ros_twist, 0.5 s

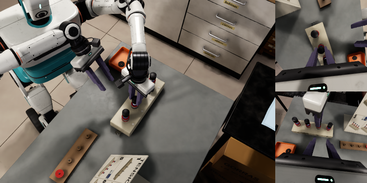R 439 66 157, 54 18 -82, 32 -95 0, 46. L 550 130 110, 0 0 -100, -99 -11 0, 28. Base. Camera 957 -275 1135, -36 36 -86, 63 77 6

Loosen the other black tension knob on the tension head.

right_twist: {linear: {x: 0.000, y: 0.000, z: 0.000}, angular: {x: 0.00, y: 0.00, z: 0.00}}
right_gripper: {position: 0.046}
left_twist: {linear: {x: -0.001, y: 0.000, z: 0.000}, angular: {x: 0.00, y: 0.00, z: 0.65}}
left_gripper: {position: 0.040}
cmd_vel: {linear: {x: 0.000, y: 0.000}, angular: {z: 0.000}}
